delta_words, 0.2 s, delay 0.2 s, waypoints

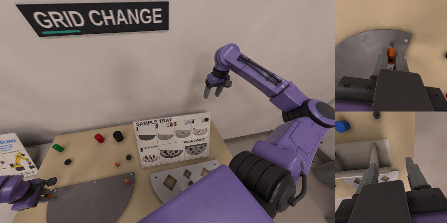R 241 404 477, 0 100 0, 97 0 25, 58. L -563 657 48, -10 99 -3, -25 0 97, 18. Base. Camera 734, 0 75 66, 100 0 0

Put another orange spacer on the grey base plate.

R right 0 L down 40 tipaway 0 close 18 B500500501
